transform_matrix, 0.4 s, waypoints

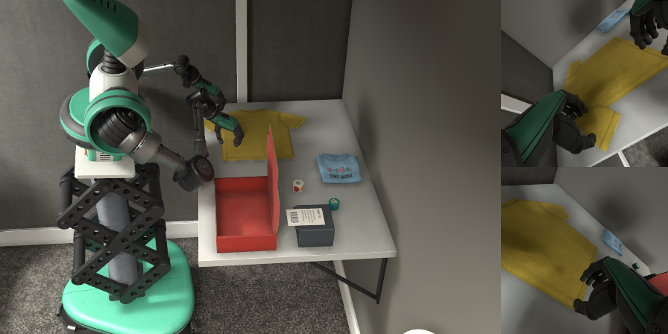R 415 98 65, 0 -1 -100, 99 -12 0, 36, tips 15 21 124, 21 72 126, 4 72 125, -12 73 122, -28 75 109. L 382 317 65, 0 -1 -100, -99 13 0, 42, tips 15 -18 124, 21 -75 125, 4 -75 125, -12 -76 122, -27 -78 109. Base. Camera 142 -1758 1381, 15 78 -61, 98 -19 0
right matrix: 0.116 0.993 0.002 0.415 0.993 -0.116 -0.007 0.098 -0.006 0.002 -1.000 0.065; gripper: 0.036; thumb: 0.015 0.021 0.124; index: 0.021 0.072 0.126; middle: 0.004 0.072 0.125; ring: -0.012 0.073 0.122; little: -0.028 0.075 0.109
left matrix: -0.129 -0.992 -0.001 0.382 -0.992 0.129 -0.010 0.317 0.010 0.000 -1.000 0.065; gripper: 0.042; thumb: 0.015 -0.018 0.124; index: 0.021 -0.075 0.125; middle: 0.004 -0.075 0.125; ring: -0.012 -0.076 0.122; little: -0.027 -0.078 0.109
base: 0.000 0.000 0.000

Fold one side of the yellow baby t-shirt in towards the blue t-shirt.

right matrix: 0.125 0.992 0.001 0.416 0.992 -0.125 -0.007 0.093 -0.007 0.001 -1.000 0.016; thumb: 0.015 0.021 0.125
left matrix: -0.129 -0.992 -0.001 0.380 -0.992 0.129 -0.002 0.310 0.002 0.001 -1.000 0.017; index: 0.021 -0.074 0.125
